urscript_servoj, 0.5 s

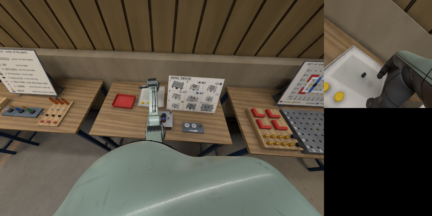R joints 22 30 77 -5 -70 9, 732 -262 141, 1 0 -100, 86 -51 1, 37, tips 20 17 149, 20 95 150, 8 52 90, -13 48 80. Torso joints 720. Base. Head -26 56. Camera 94 -32 888, 50 -25 -83, -44 -90 0
servoj([0.3857, 0.5313, 1.3434, -0.0890, -1.2258, 0.1490])
rq_move(173)
set_thumb([0.020, 0.017, 0.149])
set_index([0.020, 0.095, 0.150])
set_middle([0.008, 0.052, 0.090])
set_ring([-0.013, 0.048, 0.080])
set_torso([0.720])
set_base([0.000, 0.000, 0.0000])
set_head([-0.4575, 0.9790])

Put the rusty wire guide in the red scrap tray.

servoj([0.4323, 0.2940, 1.8135, -0.0546, -1.4666, 0.0869])
rq_move(229)
set_thumb([0.019, 0.036, 0.149])
set_index([0.020, 0.078, 0.150])
set_base([0.000, 0.000, 0.0001])
set_head([-0.4546, 0.9789])
